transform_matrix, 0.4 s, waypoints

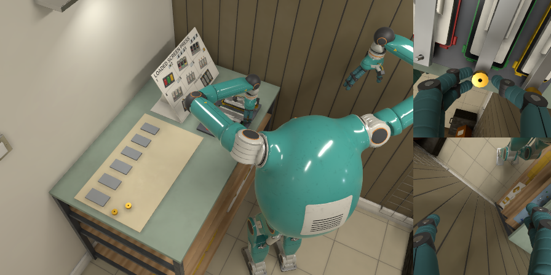R 267 -350 1153, 0 0 -100, 0 100 0, 126, tips 0 -75 146, 12 74 147, -12 74 147. L 436 78 861, 0 -1 -100, 91 -41 1, 28, tips 0 23 146, 12 -22 147, -12 -22 147. Base. Camera -711 571 2262, 60 -15 -79, -23 -97 0
right matrix: -1.000 0.000 0.000 0.267 0.000 1.000 -0.001 -0.350 0.000 -0.001 -1.000 1.153; gripper: 0.126; thumb: 0.000 -0.075 0.146; index: 0.012 0.074 0.147; middle: -0.012 0.074 0.147
left matrix: 0.415 0.910 0.004 0.436 0.910 -0.414 -0.010 0.078 -0.008 0.008 -1.000 0.861; gripper: 0.028; thumb: 0.000 0.023 0.146; index: 0.012 -0.022 0.147; middle: -0.012 -0.022 0.147
base: 0.000 0.000 0.000

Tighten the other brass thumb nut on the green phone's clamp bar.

right matrix: -1.000 0.001 0.001 0.267 0.001 1.000 0.000 -0.350 -0.001 0.000 -1.000 1.153
left matrix: -0.475 0.880 0.007 0.437 0.880 0.475 -0.004 0.080 -0.007 0.004 -1.000 0.861; thumb: 0.000 0.022 0.146
